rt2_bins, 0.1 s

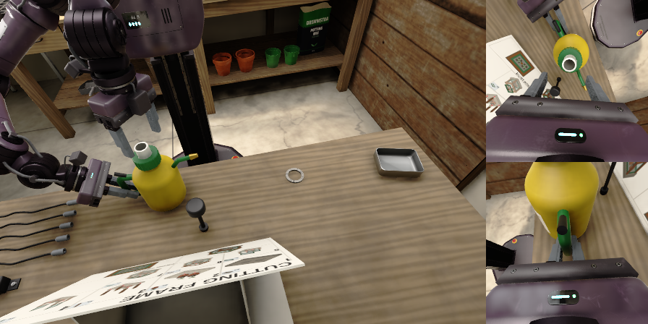R 458 -129 824, 3 79 -61, 100 -4 0, 16. L 472 -38 1012, 7 -3 -100, -82 57 -7, 76. Base. Camera 891 125 1375, -64 7 -76, 18 98 -6

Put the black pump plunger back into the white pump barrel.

0 128 128 128 128 128 128 255 133 135 127 120 122 162 101 128 128 128
